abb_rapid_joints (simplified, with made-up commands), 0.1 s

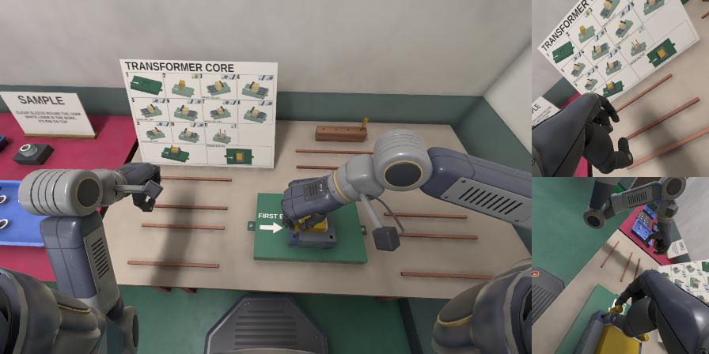R joints 59 82 -90 129 97 -59 -21, 291 -66 145, -1 3 -100, 4 100 3, 2, tips 15 34 124, 16 57 125, 7 45 63, -10 43 56, -22 41 51. L joints 69 18 -53 133 23 -104 0, 382 269 114, 0 1 -100, -100 0 0, 16, tips 17 -25 106, 17 -69 107, 6 -43 74, -10 -40 66, -21 -39 60. Torso joints 522. Base. Head 0 55. Camera 104 0 592, 57 0 -82, 0 -100 0
T_ROB_R: MoveAbsJ [58.6,81.7,-89.8,128.9,97.0,-58.7,-21.0], v10, fine, tool0;
T_ROB_R: g_MoveTo 2.3;
T_ROB_R: Set_thumb [15.4,34.0,123.7];
T_ROB_R: Set_index [15.8,57.3,125.4];
T_ROB_R: Set_middle [6.6,45.3,62.6];
T_ROB_R: Set_ring [-10.2,43.1,55.8];
T_ROB_R: Set_little [-21.7,41.3,50.8];
T_ROB_L: MoveAbsJ [69.4,18.4,-52.5,132.8,23.0,-104.4,0.4], v10, fine, tool0;
T_ROB_L: g_MoveTo 15.8;
T_ROB_L: Set_thumb [17.1,-25.3,106.5];
T_ROB_L: Set_index [17.0,-69.1,107.4];
T_ROB_L: Set_middle [6.3,-43.1,74.2];
T_ROB_L: Set_ring [-10.1,-40.0,66.0];
T_ROB_L: Set_little [-21.1,-39.2,59.5];
Set_torso [521.9];
Set_base [0.0,0.0,0.0];
Set_head [-0.1,55.1];

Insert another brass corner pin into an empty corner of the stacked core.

T_ROB_R: MoveAbsJ [58.8,81.0,-91.0,128.9,95.9,-58.2,-21.3], v50, fine, tool0;
T_ROB_R: g_MoveTo 0.0;
T_ROB_R: Set_thumb [16.1,47.6,120.1];
T_ROB_R: Set_index [17.7,43.7,120.4];
T_ROB_R: Set_middle [6.6,45.3,62.4];
T_ROB_R: Set_ring [-10.3,43.4,55.6];
T_ROB_R: Set_little [-21.3,41.3,50.8];
T_ROB_L: g_MoveTo 16.4;
T_ROB_L: Set_thumb [17.1,-25.2,106.5];
T_ROB_L: Set_index [16.9,-69.0,107.3];
T_ROB_L: Set_middle [6.3,-43.1,74.3];
T_ROB_L: Set_ring [-10.2,-40.2,65.6];
T_ROB_L: Set_little [-20.7,-39.2,59.6];
Set_base [-0.1,-0.2,0.0];
